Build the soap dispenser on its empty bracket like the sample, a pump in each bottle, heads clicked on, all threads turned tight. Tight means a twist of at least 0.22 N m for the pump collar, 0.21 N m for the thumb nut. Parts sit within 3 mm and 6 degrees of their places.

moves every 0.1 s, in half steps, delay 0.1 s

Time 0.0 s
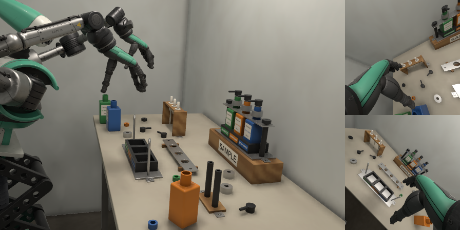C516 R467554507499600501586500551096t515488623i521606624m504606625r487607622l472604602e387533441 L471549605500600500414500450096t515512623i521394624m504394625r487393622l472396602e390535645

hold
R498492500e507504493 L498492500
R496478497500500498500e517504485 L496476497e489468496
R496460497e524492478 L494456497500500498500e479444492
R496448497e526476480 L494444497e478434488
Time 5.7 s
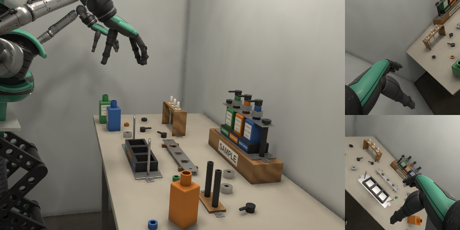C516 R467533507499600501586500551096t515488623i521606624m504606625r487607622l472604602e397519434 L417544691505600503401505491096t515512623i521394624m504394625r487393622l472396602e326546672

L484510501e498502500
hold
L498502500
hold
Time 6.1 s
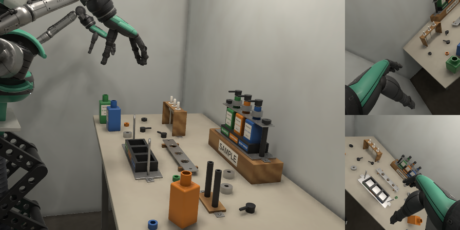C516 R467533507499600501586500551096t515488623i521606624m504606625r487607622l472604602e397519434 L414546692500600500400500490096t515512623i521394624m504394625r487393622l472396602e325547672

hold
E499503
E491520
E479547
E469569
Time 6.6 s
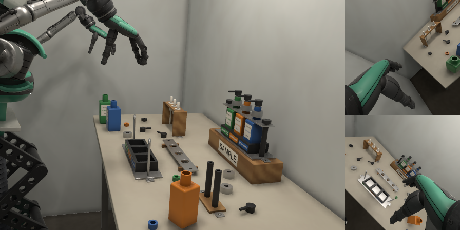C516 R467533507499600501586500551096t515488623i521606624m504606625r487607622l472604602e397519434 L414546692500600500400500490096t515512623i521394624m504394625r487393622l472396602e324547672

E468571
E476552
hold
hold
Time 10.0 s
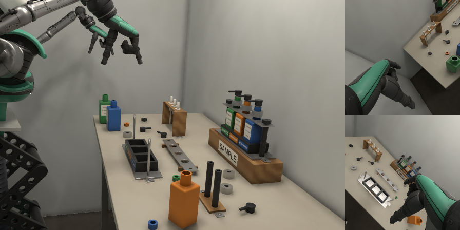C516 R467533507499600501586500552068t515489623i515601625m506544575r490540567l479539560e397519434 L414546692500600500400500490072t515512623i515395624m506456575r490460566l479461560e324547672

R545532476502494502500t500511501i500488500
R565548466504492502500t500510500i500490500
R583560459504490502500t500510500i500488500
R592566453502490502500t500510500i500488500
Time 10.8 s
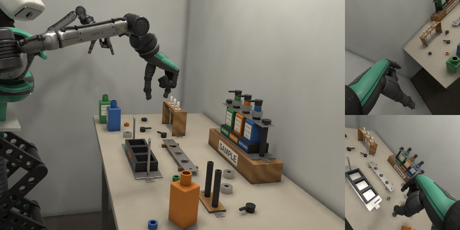C516 R498556491496600505578500562028t515515625i515573626m506544574r490540567l479539560e408524435 L414546692500600500400500490072t515512623i515395624m506456575r490460566l479461560e324547672

R594572453502492502500t500510498i501486497m500500499r500500498l500500499
R594574453502492500500t500501500i500499500m500500499r500500499l501500500
R594574453502490500500t500505499i500496499
R592574453502490502500t500499500i499507501m500500501
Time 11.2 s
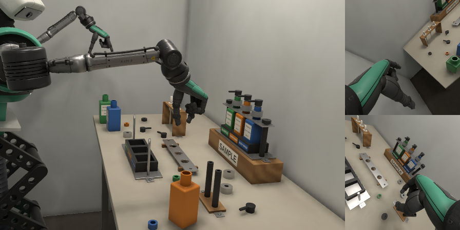C516 R518571481494600506574500567017t515523624i516567625m506544574r490540566l479539559e422532441 L414546692500600500400500490072t515512623i515395624m506456575r490460566l479461560e324547672

R583572459502492502500
R569564466502492500500
R547550478502492500500
R524532489
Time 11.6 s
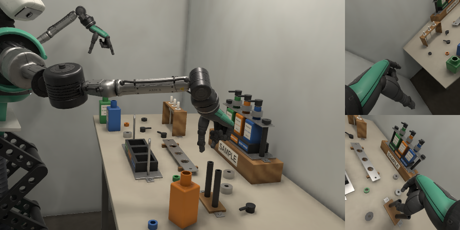C516 R535586473492599508569500572020t515523624i515571625m506544575r490540566l479539560e440544455 L414546692500600500400500490072t515512623i515395624m506456575r490460566l479461560e324547672

R510514496498498500500
hold
hold
hold
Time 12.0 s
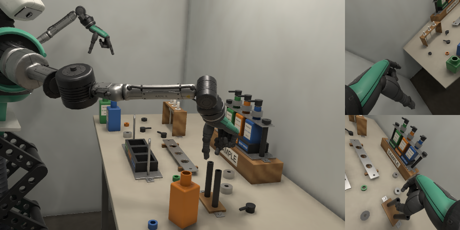C516 R537589472491599508568500573020t515523624i515571625m506544575r490540566l479539560e445545462 L414546692500600500400500490072t515512623i515395624m506456575r490460566l479461560e324547672

hold
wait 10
R496516494
R494532490502500500500t500502500i500498500
R496538490t500507500i500492500
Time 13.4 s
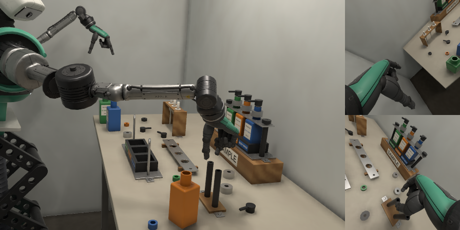C516 R536591472491599508568500573020t515523624i515571625m506544575r490540566l479539560e445547461 L414546692500600500400500490072t515512623i515395624m506456575r490460566l479461560e324547672

R498536496t500511500i501488500
R500522500t500510500i501488500
Rt500505500i500495500
Rt500498500
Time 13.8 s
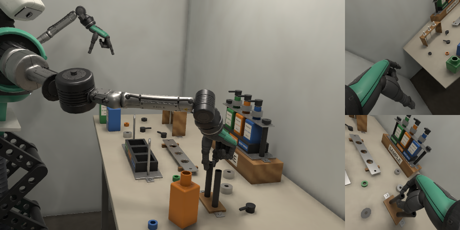C516 R536597471491599509568500573006t515532624i516561626m506544575r490540566l479539560e445548462 L414546692500600500400500490072t515512623i515395624m506456575r490460566l479461560e324547672

R498500500t500503499i500495498m500500499l500500499
Rt501508498i502491497m500500497r500500497l500500498
Rt501511497i502490497l500500497
Rm500500497r500500497
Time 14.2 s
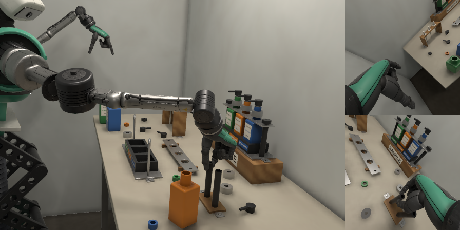C516 R536597471491599509568500573005t515531624i516559625m506544574r490540565l479539559e444548462 L414546692500600500400500490072t515512623i515395624m506456575r490460566l479461560e324547672

Rt501511497i501489497m500500497r500500497l501501497
Rm500500497r500500497
Rm500500497r500500497l501501498
Rm500500497r500500497l500500498
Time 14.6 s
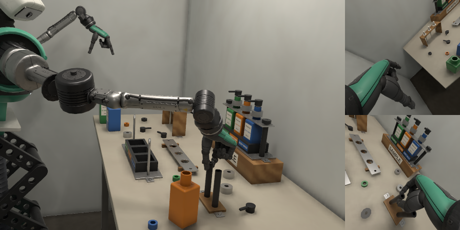C516 R536597471491599509568500573004t515532624i516559626m506544570r490540561l479540555e444548462 L414546692500600500400500490072t515512623i515395624m506456575r490460566l479461560e324547672

hold
Rm500500497r500501498l500500498
hold
Rm500500497r500501498l500501499
R500490500
R500476500
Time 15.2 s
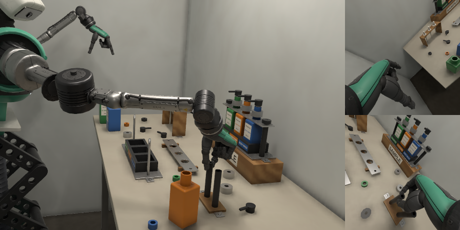C516 R536597471491599509568500573004t515532624i516559626m507544565r490541558l479540552e444548462 L414546692500600500400500490072t515512623i515395624m506456575r490460566l479461560e324547672

R496456506500496500500m500501498r499501499l500501499
R490438514500492500500
R475430537500484500500
R458434565500476500500t502511497r500502499e475478465
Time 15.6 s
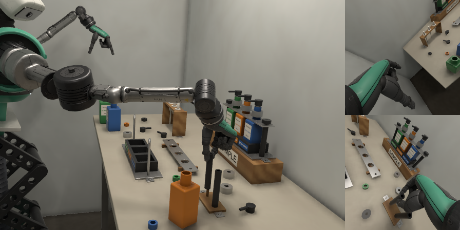C516 R535588472491599508566499575005t515532624i516559626m507545563r490541556l478541551e444546460 L414546692500600500400500490072t515512623i515395624m506456575r490460566l479461560e324547672

R443444584500472500500
R437452592500472502500
R435460596500470502500
R435464600502470500500
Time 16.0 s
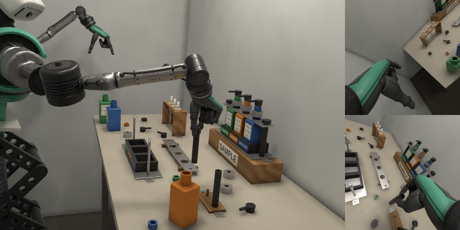C516 R524576488490599506551500586005t515532624i516559626m507545562r490543556l478542551e438542453 L414546692500600500400500490072t515512623i515395624m506456575r490460566l479461560e324547672

R435468600502472500500
R433470600502472502500
R432472602502472502500
R432474604502472502500
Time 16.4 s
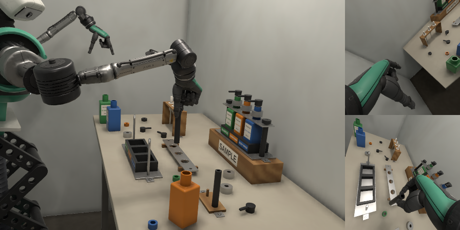C516 R510569509489599503532500595005t515532624i516559626m507545562r490543556l478542551e436541451 L414546692500600500400500490072t515512623i515395624m506456575r490460566l479461560e324547672

R432478602502472500500
R433480600502472500500e523506525
R432480602502472502500e529506533
R433482602500472502500
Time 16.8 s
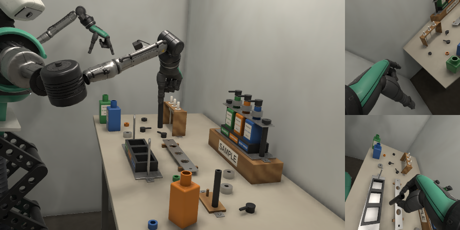C516 R493564533489599501509500600005t515532624i516559626m507545562r490543556l478542551e442543457 L414546692500600500400500490072t515512623i515395624m506456575r490460566l479461560e324547672

R432486602500472500500
R432488602502470500500
R437490594502470500500
R443496584500472500500
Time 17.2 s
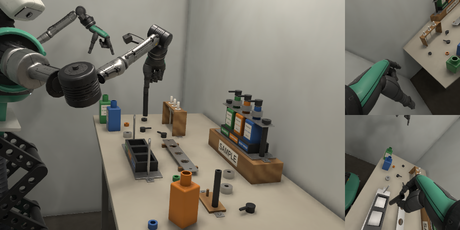C516 R480561552488599499490500599005t515532624i516559626m507545562r490543556l478542551e447545465 L414546692500600500400500490072t515512623i515395624m506456575r490460566l479461560e324547672

R456502565500478500500
R473508539502482502500
R487506518502490502500
hold
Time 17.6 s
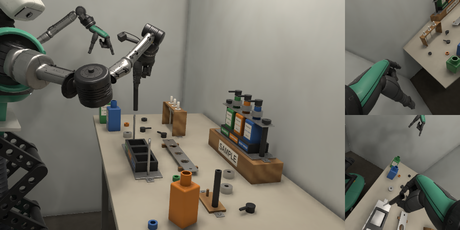C516 R471562566489599497473500596005t515532624i516559626m507545562r490543556l478542551e453548476 L414546692500600500400500490072t515512623i515395624m506456575r490460566l479461560e324547672

hold
hold
hold
hold
hold
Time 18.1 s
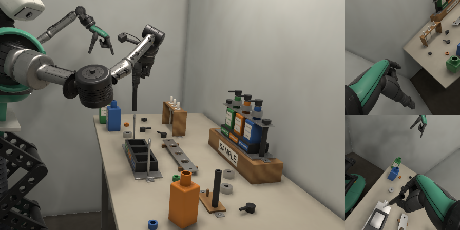C516 R470562566488599497471500596005t515532624i516559626m507545562r490543556l478542551e453548477 L414546692500600500400500490072t515512623i515395624m506456575r490460566l479461560e324547672

hold
R498500500
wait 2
R502508500e498496496
R504516500502498502500
R504520500
R502520500
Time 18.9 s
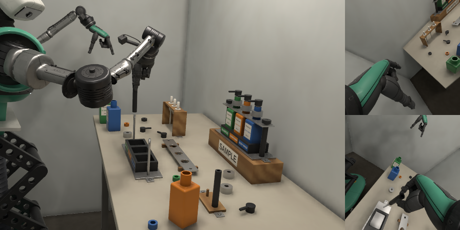C516 R471564566488599497471499596005t515532624i516559626m507545562r490543556l478542551e453548476 L414546692500600500400500490072t515512623i515395624m506456575r490460566l479461560e324546672

R500516500
R498514500
L500498500
hold
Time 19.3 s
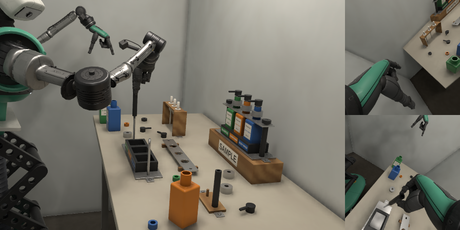C516 R471568566487599498471499596005t515532624i516559626m507545562r490543556l478542551e452549476 L414546692500600500400500490072t515512623i515395624m506456575r490460566l479461560e324547672

hold
hold
R500500500
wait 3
R500510500
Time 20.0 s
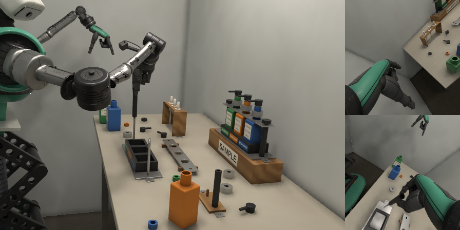C516 R471568566487599498471498596005t515532624i516559626m507545562r490543556l478542551e452549476 L414546692500600500400500490072t515512623i515395624m506456575r490460566l479461560e325547672

R500524498
R500546498
R500566500
R500580500
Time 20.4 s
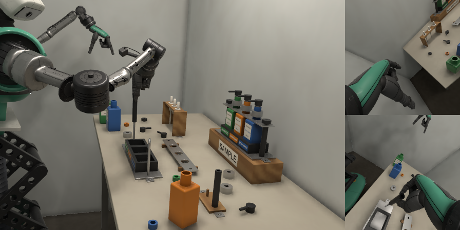C516 R471575566487599498471498596005t515532624i516559626m507545562r490543556l478542551e451551475 L414546692500600500400500490072t515512623i515395624m506456575r490460566l479461560e325546672

R500586498
R500580498
R500568500e492512492
R500548500
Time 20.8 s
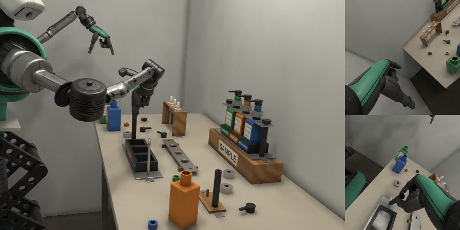C516 R471593566487599498471498596005t515532624i516559626m507545562r490543556l478542551e449557473 L414546692500600500400500490072t515512623i515395624m506456575r490460566l479461560e325547672

R500526500
R498512500
hold
hold
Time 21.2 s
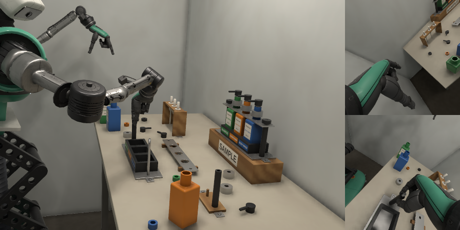C516 R471598566487599498471498596005t515532624i516559626m507545562r490543556l478542551e448557472 L414546692500600500400500490072t515512623i515395624m506456575r490460566l479461560e325546672

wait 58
Rt501511497i502490497
Rt500505499i501495499
Rt500499500i500501500
hold
Rt500498500i499502500
R500500500t500498500
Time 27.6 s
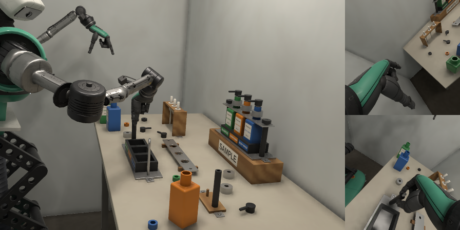C516 R471598566487599498471498596007t515530624i516560626m507545562r490543556l478542551e448558472 L414546692500600500400500490072t515512623i515395624m506456575r490460566l479461560e325546672

R500496500t500497500i499503500
R500484500t500495500i500507500m500500502r500499502l500499501
R500468500t500497500m500499507r500498506l501498505
R500442498500502500500m500499505r500499505l500499504
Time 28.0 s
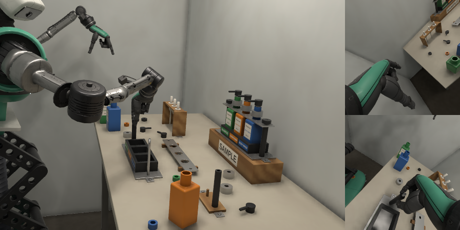C516 R471597566487599498471498596012t515527624i515564626m507545563r490543556l478541551e448557472 L414546692500600500400500490072t515512623i515395624m506456575r490460566l479461560e325546672

R504420494500506498500m500499507r500499503l500499503
R519412477500520496500t500494500i500506499m500500505r500498504l501498503
R535418457500532496500t500491500i500509499m500500505
R550434438500540494500l501499503
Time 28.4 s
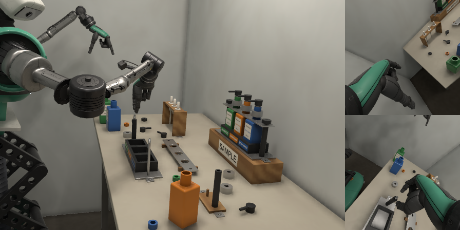C516 R473582564489599499477499597016t515525624i515569626m507544571r490541562l478539556e449553470 L414546692500600500400500490072t515512623i515395624m506456575r490460566l479461560e325546672

R559450426500544494500m499500502r500500502
R565462422500546494500
R567470420498546494500m500500501l500501501
R567478420496546494500r500501501
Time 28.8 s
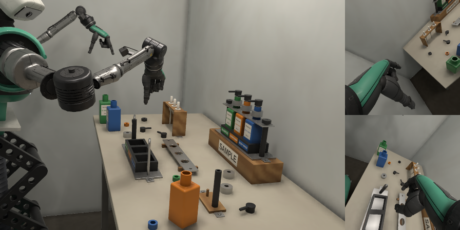C516 R485570550493600502509499600028t515517624i515577625m506544574r490539565l479538559e443546459 L414546692500600500400500490072t515512623i515395624m506456575r490460566l479461560e325546672

R565482422496546494500
R558488428496544494500
R550490438496540494500
R535494457496532494500
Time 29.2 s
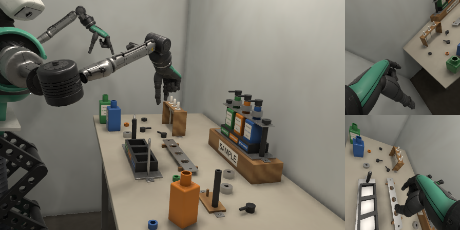C516 R499567534497600501541500591029t515517624i515577625m506544574r490540566l479539559e437541452 L414546692500600500400500490072t515512623i515395624m506456575r490460566l479461560e324546672

R521496477498522496500
hold
hold
hold
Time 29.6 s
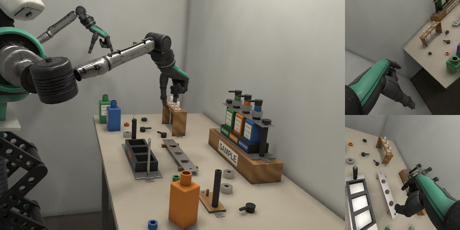C516 R504566527500600500556500583029t515517624i515577625m506544574r490540566l479539559e435540450 L414546692500600500400500490072t515512623i515395624m506456575r490460566l479461560e324546672

hold
B500498500
B500491500
B501481499
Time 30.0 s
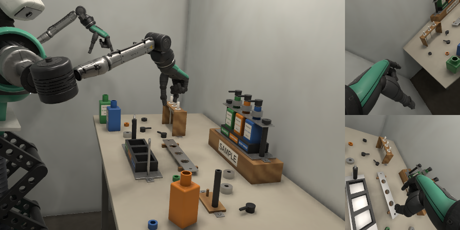C516 R505566527500600500556500583029t515517624i515577625m506544574r490540566l479539559e436540449 L414546691501600500400501490072t515512623i515395624m506456575r490460566l479461560e325546670

B501470498
R506504490 B502461498
B502454498
B502448498
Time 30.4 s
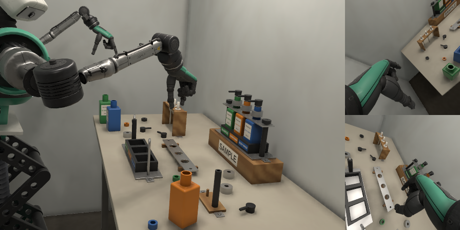C516 R512566515500600500556500583029t515517624i515577625m506544574r490540566l479539559e441540440 L422546680501600500400501491072t515512623i515395624m506456575r490460566l479461560e331547662

B502444497
B502441497
B502440497
B502440497
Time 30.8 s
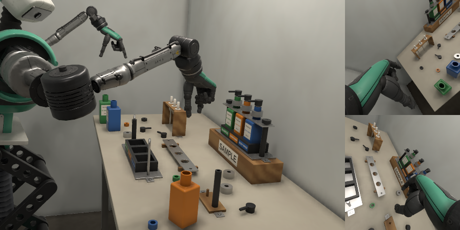C516 R525566493500600500557500582029t515517624i515577625m506544574r490540566l479539559e453540419 L436546659500600500400500492072t515512623i515395624m506456575r490460566l479461560e345546642

B502443497
B502447498
B502453498
B502461498
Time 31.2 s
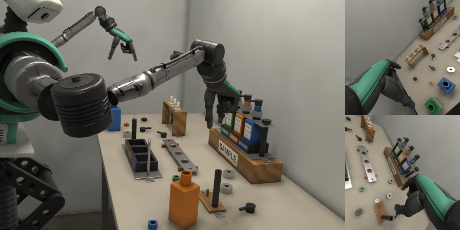C516 R538566471500600500558500582029t515517624i515577625m506544574r490540566l479539559e465540398 L450546637500600500400500492072t515512623i515395624m506456575r490460566l479461560e359546621

B501470498
B501479499
B500489500
hold
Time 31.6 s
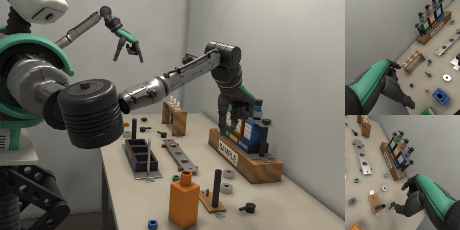C516 R544566460500600500558500582029t515517624i515577625m506544574r490540566l479539559e472540385 L457546627500600500400500493072t515512623i515395624m506456575r490460566l479461560e367546610

hold
hold
hold
hold
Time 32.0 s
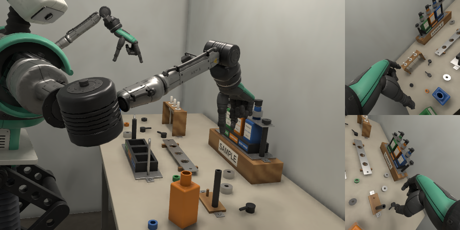C516 R543566461500600500558500582029t515517624i515577625m506544574r490540566l479539559e472540385 L457546628500600500400500493072t515512623i515395624m506456575r490460566l479461560e367546609

hold
hold
hold
E507502
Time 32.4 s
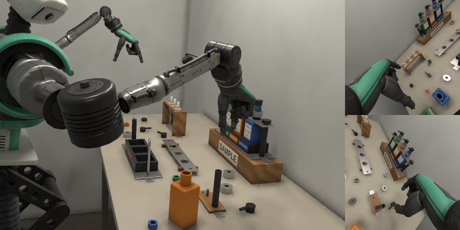C516 R544566461500600500558500582029t515517624i515577625m506544574r490540566l479539559e472540385 L457546627500600500400500493072t515512623i515395624m506456575r490460566l479461560e367546609

E530510
E562522
E591533
E605538
